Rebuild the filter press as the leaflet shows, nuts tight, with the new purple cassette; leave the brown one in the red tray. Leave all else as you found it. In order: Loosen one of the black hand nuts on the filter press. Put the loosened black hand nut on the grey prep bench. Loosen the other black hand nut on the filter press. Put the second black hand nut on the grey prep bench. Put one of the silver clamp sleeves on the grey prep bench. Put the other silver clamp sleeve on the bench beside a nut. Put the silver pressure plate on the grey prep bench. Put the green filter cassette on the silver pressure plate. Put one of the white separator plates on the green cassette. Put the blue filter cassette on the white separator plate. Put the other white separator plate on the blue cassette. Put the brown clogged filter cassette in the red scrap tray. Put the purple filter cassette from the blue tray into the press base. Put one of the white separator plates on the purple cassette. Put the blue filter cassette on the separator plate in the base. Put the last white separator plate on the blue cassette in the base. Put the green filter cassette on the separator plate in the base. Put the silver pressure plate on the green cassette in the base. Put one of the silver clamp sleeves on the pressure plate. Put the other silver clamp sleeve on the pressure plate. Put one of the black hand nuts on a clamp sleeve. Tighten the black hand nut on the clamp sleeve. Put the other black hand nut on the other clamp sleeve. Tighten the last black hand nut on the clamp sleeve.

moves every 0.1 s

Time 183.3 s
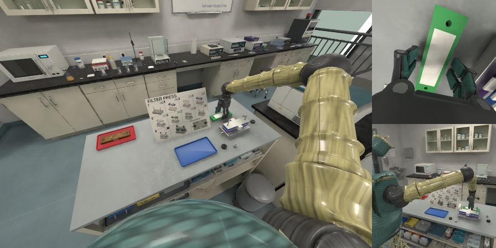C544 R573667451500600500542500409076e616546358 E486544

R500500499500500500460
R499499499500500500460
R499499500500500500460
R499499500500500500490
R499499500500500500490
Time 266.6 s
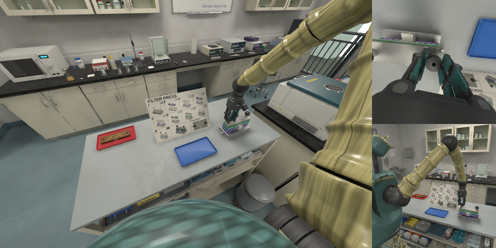C544 R573637407499600500401499488033e598490332 E486544

R498501502500556499500
R498501502500556499500
R498501502500557499500e454491507
R498501501500557499500
R499501501500556499500
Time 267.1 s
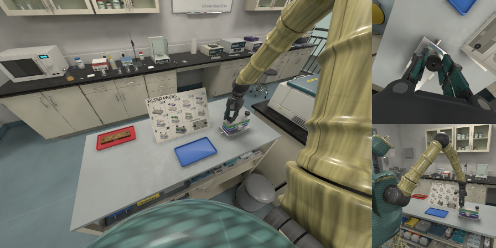C544 R572638407499600501440499580033e575484335 E486544

R499501501499556499500
R499501501499557499500
R499501501499557499500e453503507
R499501501499556499500
R499501501499555499500
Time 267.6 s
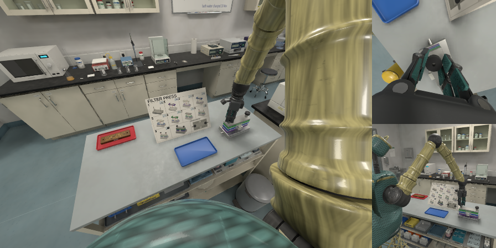C544 R572637407499600501538499592033e552483338 E486544

R499501500499540499500
R499501500499518499500
R499501500499504500500
hold
R499501500499499500513
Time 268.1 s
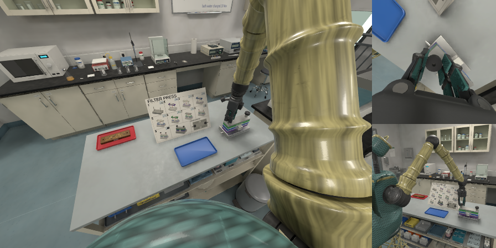C544 R572637407500600501561499579033e543485339 E486544

R499501500499484500500e516498499
R499501500499463500500
R500499500500450501500
R500499500500447501500
R500499499500447500500
